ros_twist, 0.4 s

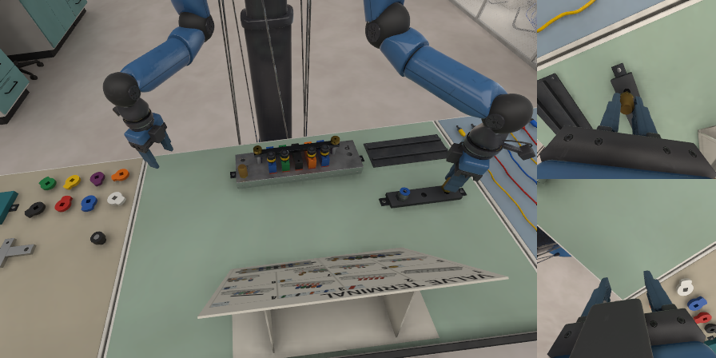R 337 -328 87, -1 0 -100, 92 -40 0, 60. L 463 460 57, 0 0 -100, 90 -43 0, 24. Base. Camera 870 23 659, -60 -5 -80, 1 100 -7

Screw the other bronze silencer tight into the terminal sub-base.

right_twist: {linear: {x: 0.000, y: 0.000, z: 0.000}, angular: {x: 0.00, y: 0.00, z: 0.00}}
right_gripper: {position: 0.060}
left_twist: {linear: {x: -0.049, y: -0.215, z: 0.061}, angular: {x: -0.01, y: 0.00, z: 1.22}}
left_gripper: {position: 0.013}
cmd_vel: {linear: {x: 0.000, y: 0.000}, angular: {z: 0.000}}
